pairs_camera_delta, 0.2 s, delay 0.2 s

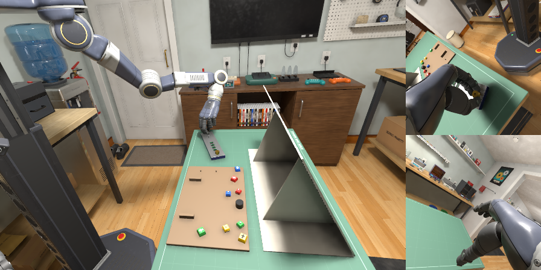R -210 154 208, 61 79 8, 62 -41 -67, 96, tips 15 -12 123, 21 106 124, 4 106 125, -13 107 122, -28 104 102. L 19 -22 921, 8 87 49, 48 -46 75, 8, tips 15 -35 124, 24 -59 126, 6 -58 125, -10 -43 56, -22 -42 51. Base. Camera 471, -7 -87 -49

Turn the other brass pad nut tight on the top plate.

R: position x=+0 y=+0 z=+0 rotation rx=+0.1 ry=+0.0 rz=+0.0 thumb thumb_x=+0 thumb_y=+0 thumb_z=+0 index index_x=+0 index_y=+0 index_z=+0 middle middle_x=+0 middle_y=+0 middle_z=+0 ring ring_x=+0 ring_y=+0 ring_z=+0 | L: position x=-1 y=+0 z=+1 rotation rx=-1.4 ry=-16.8 rz=-9.4 grip=+9 thumb thumb_x=+0 thumb_y=+5 thumb_z=+0 index index_x=+0 index_y=-5 index_z=+0 middle middle_x=+0 middle_y=-5 middle_z=+0 ring ring_x=+0 ring_y=+0 ring_z=+0 little little_x=+0 little_y=+0 little_z=+0 | base forward=+0 left=+0 turn_left=+0.0
